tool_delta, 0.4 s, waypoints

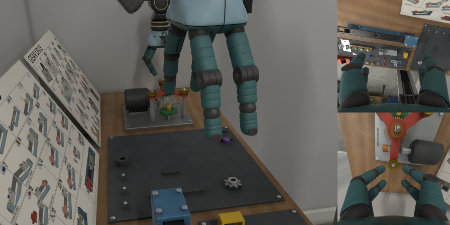R -33 300 1079, -1 100 -1, -96 -1 -29, 35, tips 18 -25 131, 19 26 131, -19 25 131, -19 -25 131. L 36 130 338, 0 100 0, -31 0 95, 112, tips 19 66 131, 19 -66 131, -19 -66 131, -19 66 131. Base. Camera 1286, -1 39 92, 100 2 0

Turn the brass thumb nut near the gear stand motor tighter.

R498499529500500495501i500500500m500500500r500500500 L500500500500500500500 B500500500
